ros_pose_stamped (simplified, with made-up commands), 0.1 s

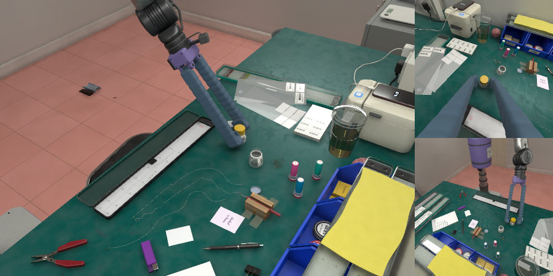R 682 -746 37, 15 -53 -84, -95 -30 1, 52. Camera -65 -1194 767, 60 46 -65, 58 -81 -3
pose: {position: {x: 0.6818, y: -0.7456, z: 0.0370}, orientation: {x: 0.773, y: -0.566, z: 0.227, w: 0.174}}
gripper: {position: 0.0519}

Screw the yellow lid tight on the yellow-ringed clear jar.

pose: {position: {x: 0.6817, y: -0.7446, z: 0.0327}, orientation: {x: 0.773, y: -0.566, z: 0.228, w: 0.174}}
